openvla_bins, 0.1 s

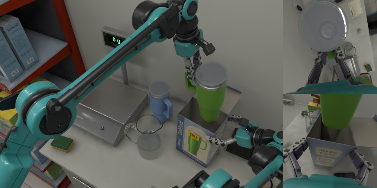R 287 130 994, -67 -11 74, 64 -60 49, 111. L 181 -65 840, 29 65 70, -62 69 -38, 20. Camera 1073, -7 -68 -73

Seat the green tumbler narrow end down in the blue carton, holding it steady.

128 128 128 128 128 128 235 130 134 137 127 127 129 1
